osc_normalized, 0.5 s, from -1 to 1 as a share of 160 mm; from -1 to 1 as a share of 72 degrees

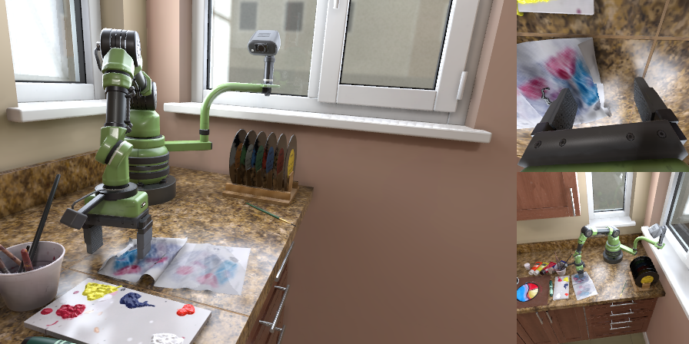R 325 -99 20, 0 0 -100, -54 -84 0, 84. Camera 934 -152 332, -84 47 -26, 47 88 6

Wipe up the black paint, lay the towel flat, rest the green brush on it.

[0.065, 0.103, -0.006, 0.000, 0.000, 0.000, -0.98]
